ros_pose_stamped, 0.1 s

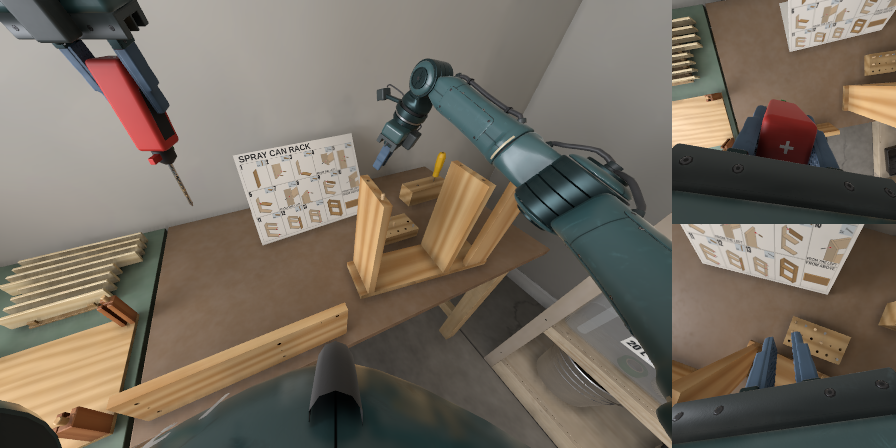R 662 -119 296, 22 30 -93, 81 -59 0, 19. L 444 262 493, 26 0 -97, 1 -100 0, 42. Base. Head 0 42. Camera 113 0 572, 74 0 -67, 0 -100 0
right_pose: {position: {x: 0.6616, y: -0.1186, z: 0.2958}, orientation: {x: -0.876, y: -0.444, z: -0.168, w: 0.088}}
right_gripper: {position: 0.0190}
left_pose: {position: {x: 0.4440, y: 0.2625, z: 0.4935}, orientation: {x: -0.991, y: -0.004, z: -0.132, w: 0.001}}
left_gripper: {position: 0.0418}
base: {forward: 0.0000, left: 0.0000, turn_left: 0.000}
head: {pan: -0.001, tilt: 0.735}

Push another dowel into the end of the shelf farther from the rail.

right_pose: {position: {x: 0.6636, y: -0.1198, z: 0.2423}, orientation: {x: -0.876, y: -0.444, z: -0.171, w: 0.086}}
left_pose: {position: {x: 0.4437, y: 0.2622, z: 0.4944}, orientation: {x: -0.991, y: -0.004, z: -0.132, w: 0.001}}
left_gripper: {position: 0.0319}
